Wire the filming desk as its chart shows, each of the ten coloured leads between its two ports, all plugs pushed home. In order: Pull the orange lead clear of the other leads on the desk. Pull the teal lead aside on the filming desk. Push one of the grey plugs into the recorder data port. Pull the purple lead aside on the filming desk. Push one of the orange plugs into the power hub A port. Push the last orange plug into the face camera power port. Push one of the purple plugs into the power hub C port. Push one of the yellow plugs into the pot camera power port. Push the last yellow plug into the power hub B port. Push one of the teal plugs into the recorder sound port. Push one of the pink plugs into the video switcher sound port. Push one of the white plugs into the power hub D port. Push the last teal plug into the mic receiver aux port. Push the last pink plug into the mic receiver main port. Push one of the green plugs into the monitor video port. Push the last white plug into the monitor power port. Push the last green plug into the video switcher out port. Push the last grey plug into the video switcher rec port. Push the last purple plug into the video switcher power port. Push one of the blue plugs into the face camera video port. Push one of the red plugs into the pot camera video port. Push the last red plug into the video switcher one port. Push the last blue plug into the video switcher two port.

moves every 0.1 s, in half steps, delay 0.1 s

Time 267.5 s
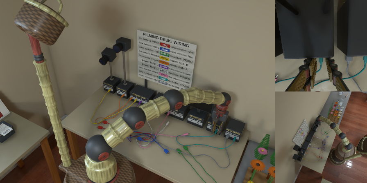C539 R631841566501600500586499448024e544734518

R465452472500506500500
R443450469500514500500
R418458486500526500500
R401468507499538502500
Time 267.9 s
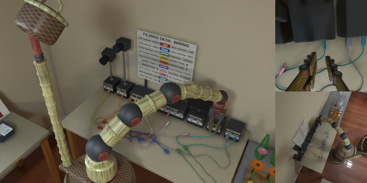C539 R622832561502600501581499442024e539719515

R393476519499542502500
R394478520499544502500
R395478518499544502500
R398478517499542502500
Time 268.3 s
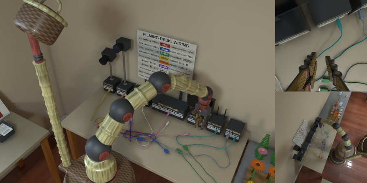C539 R599828566502600501559500419024e526704515

R406486515499538502500
R424498513499532502500
R453512510499520502500
R475518505501510503500
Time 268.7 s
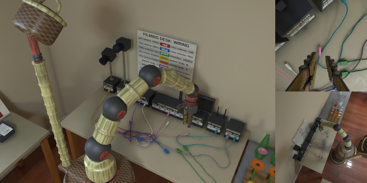C539 R580827569502600500535500406024e514695517

R491514501
hold
R497494497500500500500
hold
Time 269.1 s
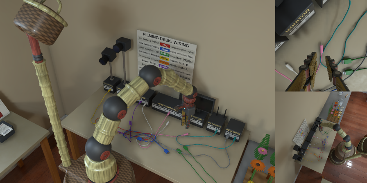C539 R580829570501600501533500406024e515695517

R496496499
hold
hold
hold
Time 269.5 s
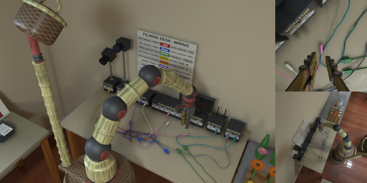C539 R579829570501600501533500406024e515695517

R499496497
hold
hold
hold
R513514506499500502491
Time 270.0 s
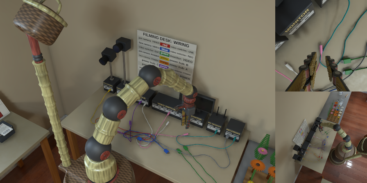C539 R580829569501600501533500406024e515695517

R530532512499498502500
R541548516499498502500
R542554514499498502500
R527560509
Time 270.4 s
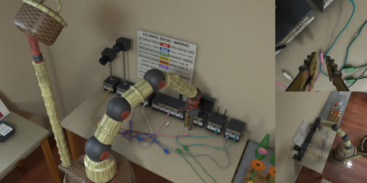C539 R588840573498600499534500406021e523707521

R511556504
R501542498
R497524497
R485510493
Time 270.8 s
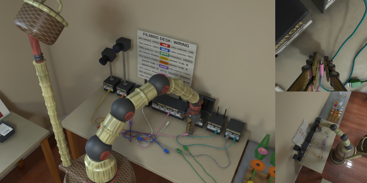C539 R590849573498600499534500406015e526713523

R474502489
R468496489
R466496489
R470496488
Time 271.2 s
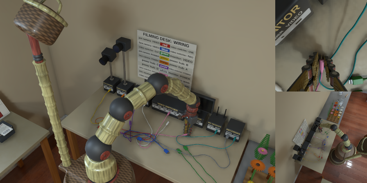C539 R585850571499600500534500406015e524711523

R472498489
R482498492
R491498497
hold
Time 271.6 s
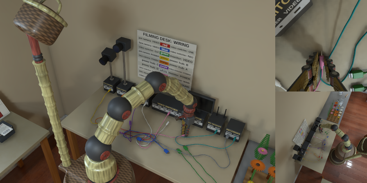C539 R581850570499600500534500406015e522708522

hold
hold
R491498497
R485498493499498502500
R484498491
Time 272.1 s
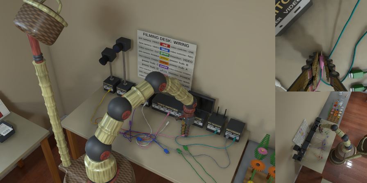C539 R580850569499600500535500406015e521708522

R484498491
Re506498508
hold
hold
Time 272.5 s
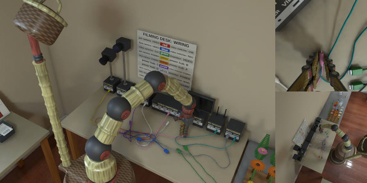C539 R578850568499600500535500406015e521707522

R496498499500500500485
hold
hold
hold
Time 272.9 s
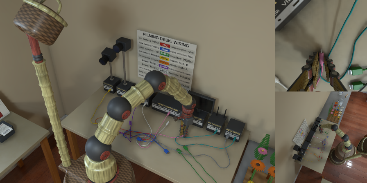C539 R578850568499600500536500407015e521707522

hold
hold
hold
hold
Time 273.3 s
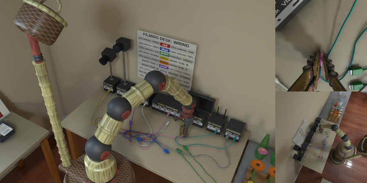C539 R578850568499600500536500407011e521707522

hold
hold
R496498501500500500510
R496498501500500500504
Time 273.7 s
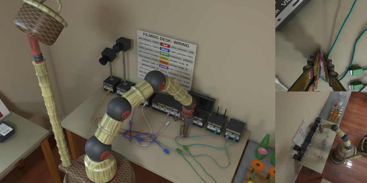C539 R578850568499600499536500407011e521707522

hold
hold
hold
hold
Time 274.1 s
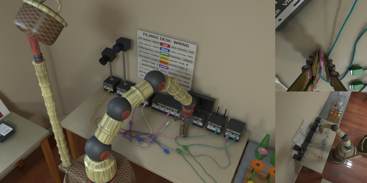C539 R578850568499600499536500407015e521707522

R497498497
hold
hold
hold
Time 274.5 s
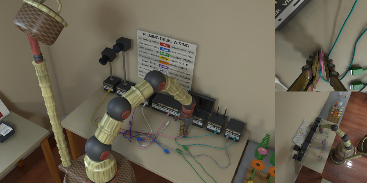C539 R578850568499600499536500407015e521707522

hold
R491498495
R488498492500498500485
R489498494
R492498497
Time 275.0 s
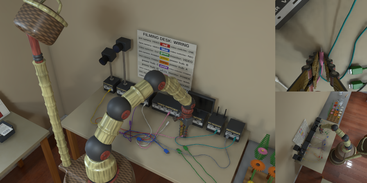C539 R577850567499600499537500407015e521706522

R494498498
hold
hold
hold
